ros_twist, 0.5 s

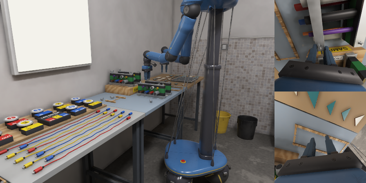R 286 -461 161, 0 0 -100, -98 -17 0, 34. L 432 -150 131, 0 0 -100, 63 77 0, 26. Base. Camera 197 1708 456, 17 -96 -23, -98 -17 -1

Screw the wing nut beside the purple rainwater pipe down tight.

right_twist: {linear: {x: 0.000, y: 0.000, z: 0.000}, angular: {x: 0.00, y: 0.00, z: 0.00}}
right_gripper: {position: 0.034}
left_twist: {linear: {x: 0.000, y: 0.001, z: -0.002}, angular: {x: 0.00, y: 0.00, z: 0.00}}
left_gripper: {position: 0.000}
cmd_vel: {linear: {x: 0.000, y: 0.000}, angular: {z: 0.000}}
